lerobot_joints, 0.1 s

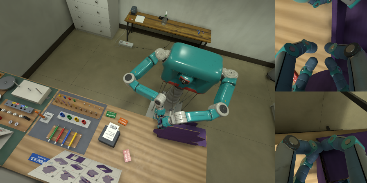R joints 62 43 -55 112 67 -83 21, 448 -97 29, 18 27 -95, 55 77 32, 7, tips 0 -5 115, 8 0 117, 0 15 119, -14 0 120. L joints 90 12 -60 57 -93 78 -158, 540 -90 115, 4 -37 -93, -78 56 -26, 20, tips 0 16 123, 17 0 123, 0 -17 123, -17 0 123. Torso joints 363. Base. Camera 920 -202 1077, -51 -12 -85, -36 93 8
{"right_j1.pos": 61.6, "right_j2.pos": 42.5, "right_j3.pos": -55.5, "right_j4.pos": 112.3, "right_j5.pos": 66.9, "right_j6.pos": -82.8, "right_j7.pos": 21.0, "right_grip.pos": 6, "right_thumb_x.pos": 0.0, "right_thumb_y.pos": -5.1, "right_thumb_z.pos": 114.8, "right_index_x.pos": 8.2, "right_index_y.pos": 0.0, "right_index_z.pos": 117.3, "right_middle_x.pos": 0.0, "right_middle_y.pos": 15.3, "right_middle_z.pos": 118.9, "right_ring_x.pos": -14.2, "right_ring_y.pos": 0.0, "right_ring_z.pos": 119.7, "left_j1.pos": 90.1, "left_j2.pos": 12.3, "left_j3.pos": -60.1, "left_j4.pos": 56.7, "left_j5.pos": -92.6, "left_j6.pos": 78.0, "left_j7.pos": -158.0, "left_grip.pos": 16, "left_thumb_x.pos": 0.0, "left_thumb_y.pos": 16.2, "left_thumb_z.pos": 123.3, "left_index_x.pos": 16.8, "left_index_y.pos": 0.0, "left_index_z.pos": 123.0, "left_middle_x.pos": 0.0, "left_middle_y.pos": -16.9, "left_middle_z.pos": 122.9, "left_ring_x.pos": -17.2, "left_ring_y.pos": 0.0, "left_ring_z.pos": 123.0, "t1.pos": 362.6, "forward.pos": 0.0, "left.pos": 0.0, "turn_left.pos": 0.0}

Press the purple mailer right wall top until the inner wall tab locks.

{"right_j1.pos": 61.5, "right_j2.pos": 42.6, "right_j3.pos": -55.4, "right_j4.pos": 112.4, "right_j5.pos": 67.0, "right_j6.pos": -82.6, "right_j7.pos": 21.0, "right_grip.pos": 0, "right_thumb_x.pos": 0.0, "right_thumb_y.pos": -0.1, "right_thumb_z.pos": 111.8, "right_index_x.pos": -9.2, "right_index_y.pos": 0.0, "right_index_z.pos": 104.4, "right_middle_x.pos": 0.0, "right_middle_y.pos": -5.6, "right_middle_z.pos": 105.0, "right_ring_x.pos": 9.3, "right_ring_y.pos": 0.0, "right_ring_z.pos": 103.2, "left_j1.pos": 90.1, "left_j2.pos": 12.3, "left_j3.pos": -60.1, "left_j4.pos": 56.7, "left_j5.pos": -92.6, "left_j6.pos": 78.0, "left_j7.pos": -158.0, "left_grip.pos": 16, "left_thumb_x.pos": 0.0, "left_thumb_y.pos": 16.2, "left_thumb_z.pos": 123.4, "left_index_x.pos": 17.3, "left_index_y.pos": 0.0, "left_index_z.pos": 123.3, "left_middle_x.pos": 0.0, "left_middle_y.pos": -17.3, "left_middle_z.pos": 123.0, "left_ring_x.pos": -17.9, "left_ring_y.pos": 0.0, "left_ring_z.pos": 122.8, "t1.pos": 362.6, "forward.pos": 0.0, "left.pos": 0.0, "turn_left.pos": 0.0}
